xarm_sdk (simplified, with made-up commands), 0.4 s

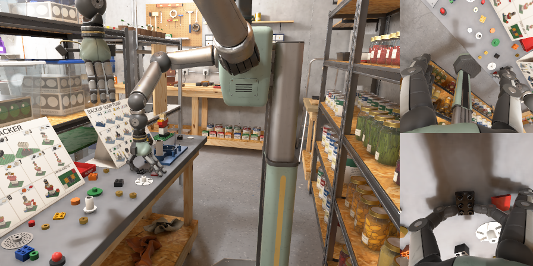R 466 -5 2, -2 0 -100, -98 22 2, 26, tips 0 -24 128, 23 98 133, 0 20 130, -23 99 132. L 464 388 397, 0 -1 -100, 54 -84 0, 126, tips 0 76 145, 23 -74 147, 0 -74 147, -23 -74 147. Base. Camera 111 1192 502, 8 -96 -25, -100 -9 1
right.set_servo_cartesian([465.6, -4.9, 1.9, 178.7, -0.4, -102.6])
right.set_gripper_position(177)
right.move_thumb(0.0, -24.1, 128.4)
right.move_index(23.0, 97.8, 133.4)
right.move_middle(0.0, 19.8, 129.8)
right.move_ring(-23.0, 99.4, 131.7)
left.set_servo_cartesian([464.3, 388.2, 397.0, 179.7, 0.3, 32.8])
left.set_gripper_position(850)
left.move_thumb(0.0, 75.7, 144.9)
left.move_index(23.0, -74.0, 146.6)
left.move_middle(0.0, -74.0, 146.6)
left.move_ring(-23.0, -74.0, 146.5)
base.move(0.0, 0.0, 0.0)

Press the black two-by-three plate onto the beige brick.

right.set_servo_cartesian([465.5, -5.2, 30.1, 178.7, -0.5, -103.6])
right.set_gripper_position(70)
right.move_thumb(0.0, -20.4, 127.9)
right.move_index(23.0, 96.5, 134.7)
right.move_middle(0.0, 13.4, 128.4)
right.move_ring(-23.0, 92.3, 137.3)
left.set_servo_cartesian([464.3, 388.0, 397.1, 179.8, 0.3, 32.8])
